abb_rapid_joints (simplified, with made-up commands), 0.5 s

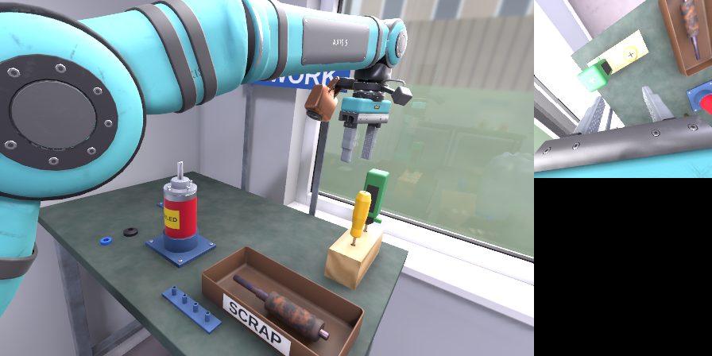R joints -15 28 54 0 98 -81, 888 227 1041, 0 0 -100, -99 -12 0, 64. Camera 415 -178 1168, 49 81 -32, 87 -49 9
MoveAbsJ [-15.4,27.8,53.7,-0.2,98.1,-81.3], v10, fine, tool0;
g_MoveTo 64.0;

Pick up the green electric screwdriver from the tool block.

MoveAbsJ [-12.8,34.1,43.3,-0.2,102.1,-100.8], v150, fine, tool0;
